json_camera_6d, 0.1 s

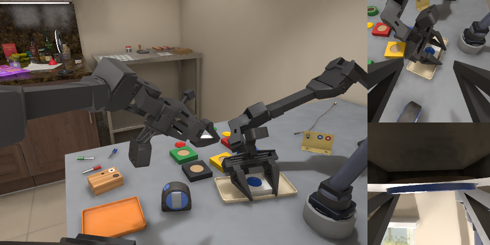R 198 176 620, 22 79 -57, 97 -12 22, 66. L 48 24 527, 70 38 60, 50 35 -80, 59. Camera 439, -2 -92 -40
{"right": {"position": [0.198, 0.176, 0.620], "rotation": [-0.107, 0.603, 0.790, 0.969, -0.116, 0.220], "gripper": 0.066}, "left": {"position": [0.048, 0.024, 0.527], "rotation": [0.510, -0.859, -0.055, 0.496, 0.345, -0.797], "gripper": 0.059}}

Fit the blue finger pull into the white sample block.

{"right": {"position": [0.199, 0.175, 0.619], "rotation": [-0.108, 0.560, 0.822, 0.972, -0.115, 0.206], "gripper": 0.066}, "left": {"position": [0.048, 0.024, 0.528], "rotation": [0.510, -0.859, -0.055, 0.496, 0.345, -0.797], "gripper": 0.059}}
